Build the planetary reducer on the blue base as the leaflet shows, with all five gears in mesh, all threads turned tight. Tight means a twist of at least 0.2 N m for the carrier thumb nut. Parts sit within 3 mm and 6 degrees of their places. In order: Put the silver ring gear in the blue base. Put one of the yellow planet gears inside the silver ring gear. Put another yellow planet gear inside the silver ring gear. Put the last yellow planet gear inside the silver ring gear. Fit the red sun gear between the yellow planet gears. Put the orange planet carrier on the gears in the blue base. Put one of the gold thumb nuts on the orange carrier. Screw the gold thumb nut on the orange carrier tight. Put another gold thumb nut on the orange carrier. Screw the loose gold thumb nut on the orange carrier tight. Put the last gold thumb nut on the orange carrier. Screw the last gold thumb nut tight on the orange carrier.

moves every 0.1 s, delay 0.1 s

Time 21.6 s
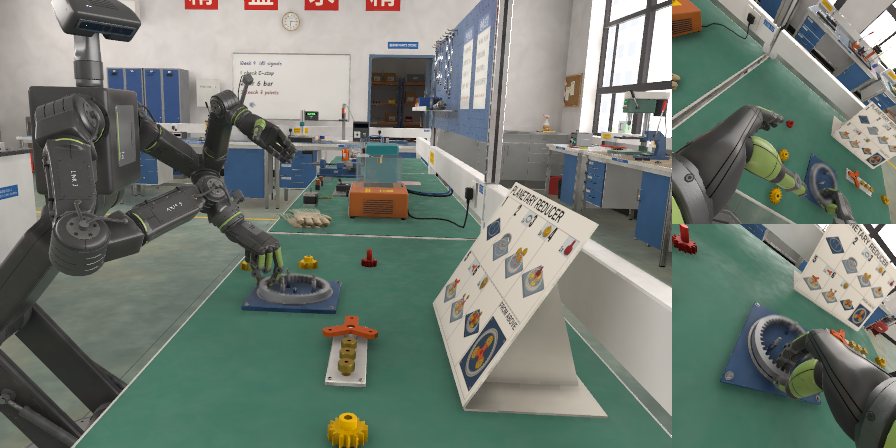C511 R466591544509600503596493472009t515533624i523557625m506557625r490543556l478542551e391558489 L462524634533544417420467450096t515512623i521394624m504394625r487393622l472396602e397550705

R499499499t501512497i499496499m499493497
Rt500500501i501500500m500499500
Rt500498500i500502500m500502500
Rt500497500i500505500m500504500
Rt500495499i500508500m500509500r500499502l500499501
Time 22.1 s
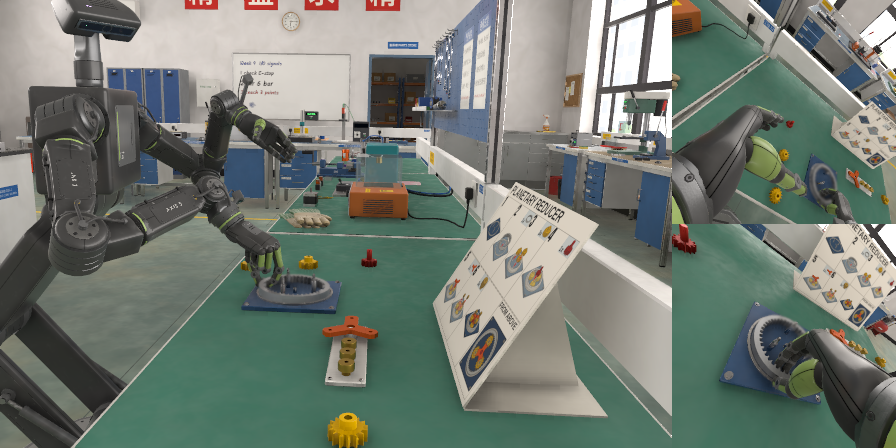C511 R466591544509600503596493472013t515530626i524558625m506558625r490543556l478542551e391558489 L462524634533544417420467450096t515512623i521394624m504394625r487393622l472396602e397550705

Rm500509500r500497503l501497503
Rt500498499m500506500r500499505l501498505
Rt500501500m500501500r500499504
Rl500500502
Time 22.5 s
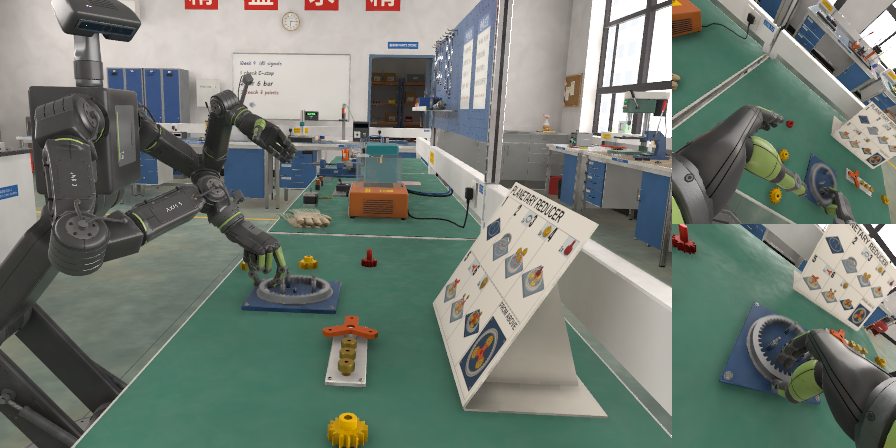C511 R466591544509600503596493472026t515526624i524566625m506567625r490541559l479539554e391558489 L462524634533544417420467450096t515512623i521394624m504394625r487393622l472396602e397550705

Rr500500502l500500503
Rr500500502
Rr500500502l500500503
Rr500500502
R499497501r500500502
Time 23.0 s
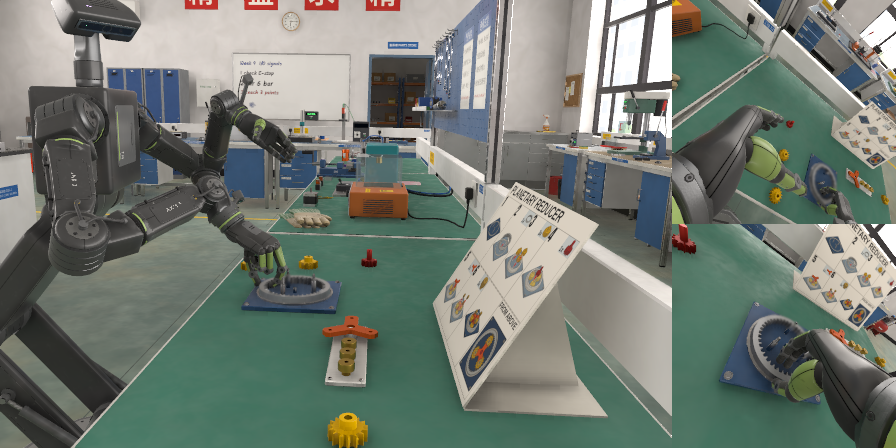C511 R466591544509600503596493472024t515527625i524566625m506566625r490541563l478539558e391558489 L462524634533544417420467450096t515512623i521394624m504394625r487393622l472396602e397550705

R499493501r500500502
R499486500501499500500l501500501
R499479499502499499500r500499501e503490493
R499473497507497499500
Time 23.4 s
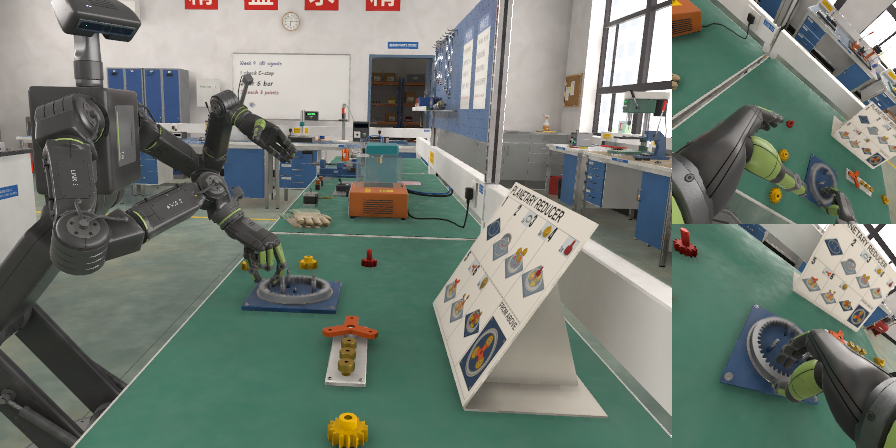C511 R466588544509600504596493473024t515527625i524566625m506566625r490541565l478539559e392557488 L462524634533544417420467450096t515512623i521394624m504394625r487393622l472396602e397550705

R498468495513495498500
R497465493519493498500
R496464492523492498500
R497465492523492498500
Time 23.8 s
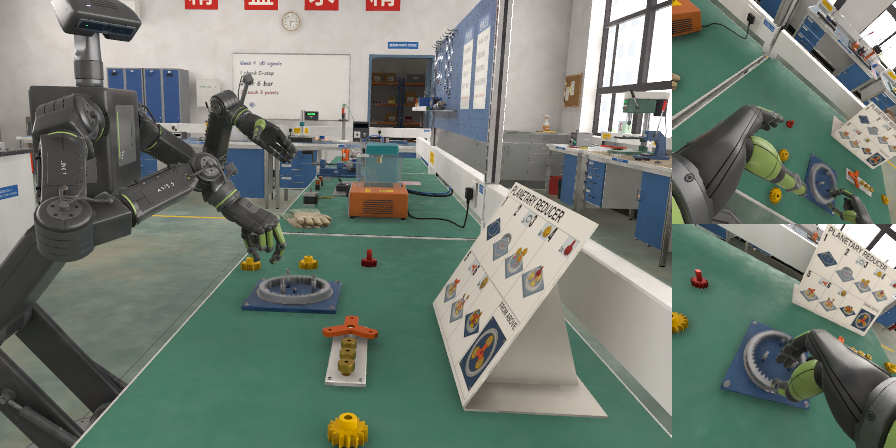C511 R466575543510597522597495478024t515527625i524566625m506566625r490540566l479539560e388548480 L462524634533544417420467450096t515512623i521394624m504394625r487393622l472396602e397550705

R497470494521493499500
R498477496516495500500
R499486498509497500500
R500493500504498499500
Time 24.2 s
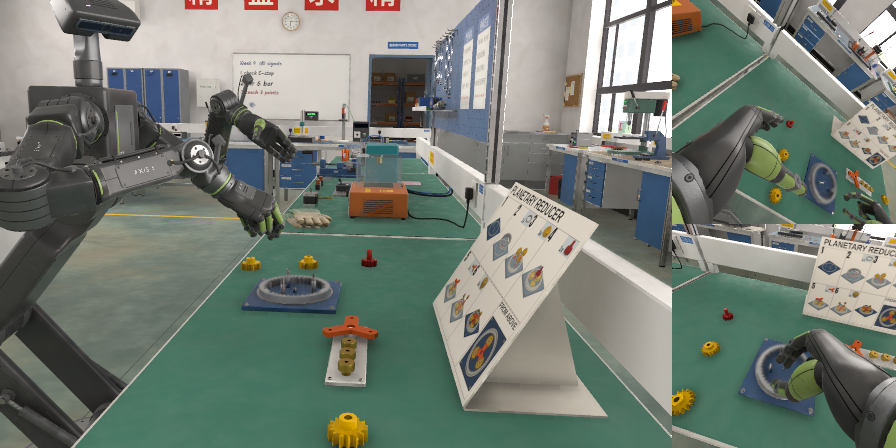C511 R465562541507586551599500487024t515527625i524566625m506566625r490540566l479539560e379534471 L462524633533544417420467450096t515512623i521394624m504394625r487393622l472396602e397550705

hold
R499499501501500500500
hold
hold
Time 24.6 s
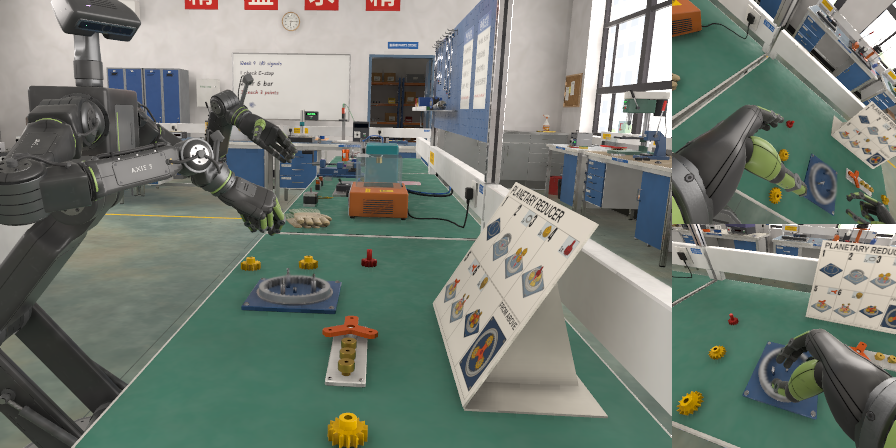C511 R465561541507584554599499489024t515527625i524566625m506566625r490540566l479539560e378533470 L462524633533544417420467450096t515512623i521394624m504394625r487393622l472396602e397550705

hold
hold
R498499501
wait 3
B502496500
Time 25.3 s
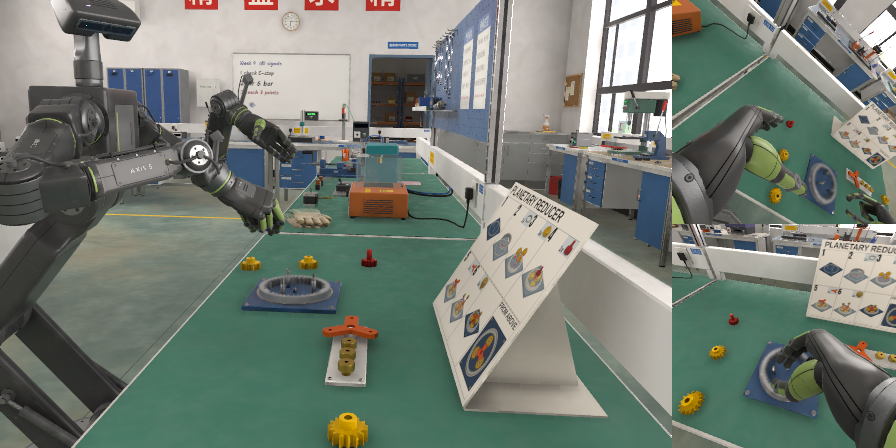C511 R465561541506583555599500489024t515527625i524566625m506566625r490540566l479539560e377533470 L462524633533544417420467450096t515512623i521394624m504394625r487393622l472396602e397550705

B507486501
B513472502
B519460503
B523454503
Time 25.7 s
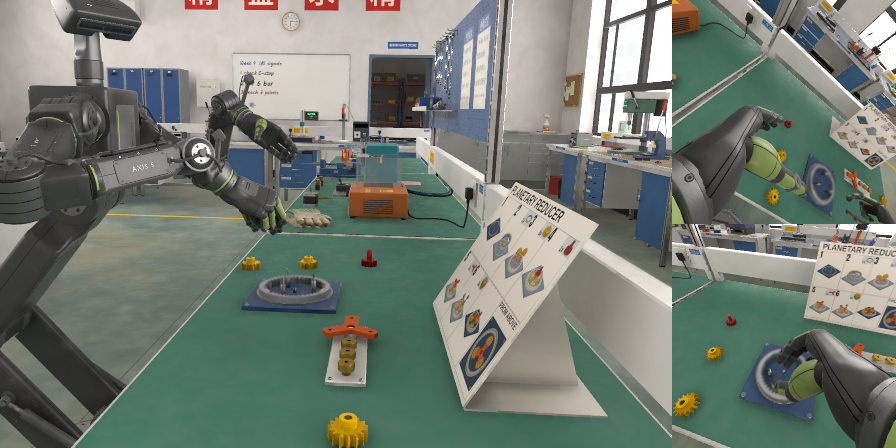C511 R467560537507584554599499489024t515527625i524566625m506566625r490540566l479539560e381533464 L464523630534543417420467450096t515512623i521394624m504394625r487393622l472396602e400550700

B524453503
B521458503
B515469503
R496496506499500500500 B508483502
